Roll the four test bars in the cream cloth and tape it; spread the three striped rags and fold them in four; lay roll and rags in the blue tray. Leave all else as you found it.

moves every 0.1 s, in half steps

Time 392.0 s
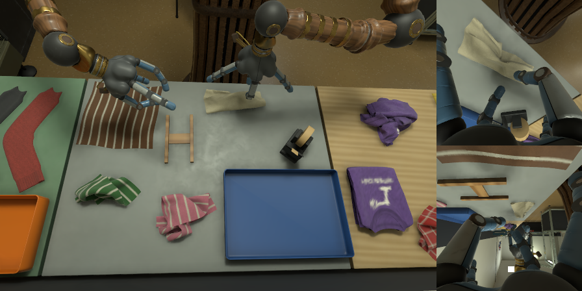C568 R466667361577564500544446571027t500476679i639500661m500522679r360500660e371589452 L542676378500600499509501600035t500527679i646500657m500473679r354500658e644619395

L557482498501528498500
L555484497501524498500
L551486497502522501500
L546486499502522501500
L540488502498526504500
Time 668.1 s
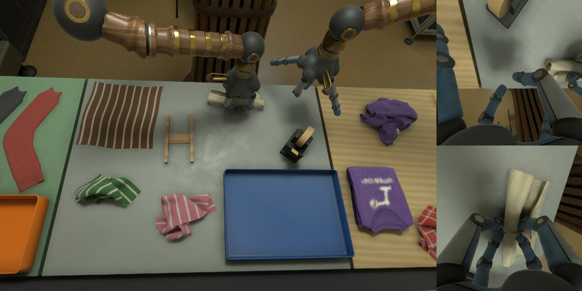C568 R533696375500600500569500573024t500477677i523508676m506521676r479493676e433598366 L591674377501600500430501429026t500523679i646500657m500477679r354500658e676545379

Ri479492488m494478487r522507487
Rt500517491i478492488m494477487
Rt500518490i477492487m494476486r523507486
Ri476492486m494475484r524507485
Rt500519489i475492485m494474484r524508484
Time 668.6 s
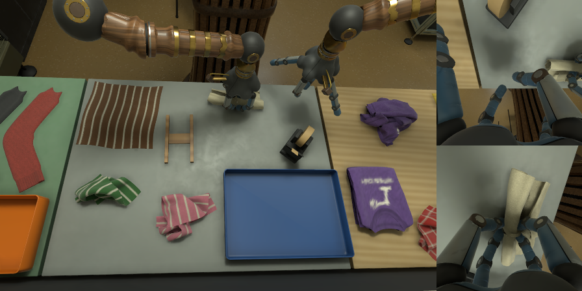C568 R533696375500600500569500573023t500478677i522508675m506520676r481492676e433598366 L591674377501600500430501429026t500523679i646500657m500477679r354500658e676545379

Rt500520489i474492485m494473483r525508484
Rt500520488i473492484m494472482r524508484
Rt500520488r525508484
R497500501i473491483
R497496501
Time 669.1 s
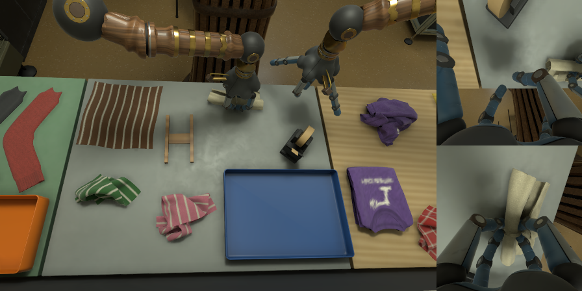C568 R533696375500600500569500573022t500479677i522509675m506520676r483491675e433598366 L591674377501600500430501429026t500523679i646500657m500477679r354500658e676545379

R498492499
R498490499
R497486501i474492484
R499484502
R499484502
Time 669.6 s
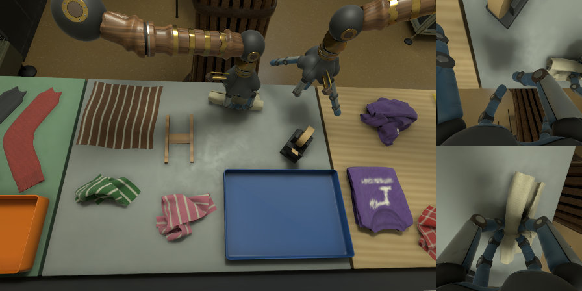C568 R533695374500600500569500572020t500480676i521508675m505520676r484491674e432598365 L591674377501600500430501429026t500523679i646500657m500477679r354500658e676545379

R499488502
R499488502
hold
hold
hold
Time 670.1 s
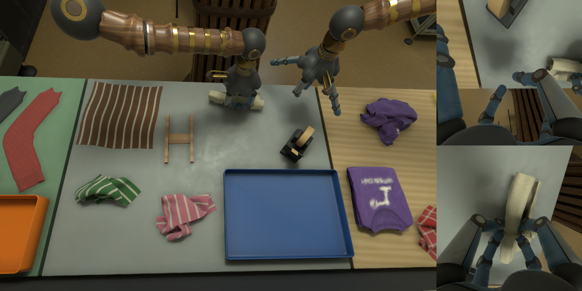C568 R533693374500600500569500572020t500480676i520508675m505519676r484491674e432597365 L591674377501600500430501429026t500523679i646500657m500477679r354500658e676545379

hold
hold
R498492499
R499488497
R498484495
R498482495
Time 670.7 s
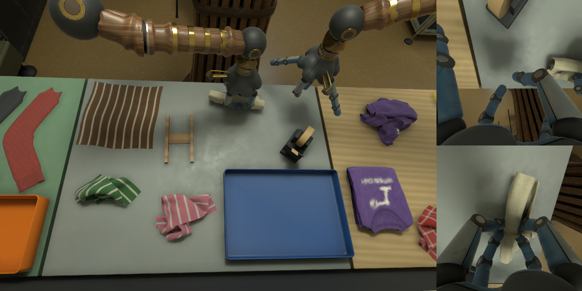C568 R533691373500600500569500572020t500480676i520508675m505519676r484491674e432596364 L591674377501600500430501429026t500523679i646500657m500477679r354500658e676545379

R499480493
R499482493
R498484495
R497486497
hold
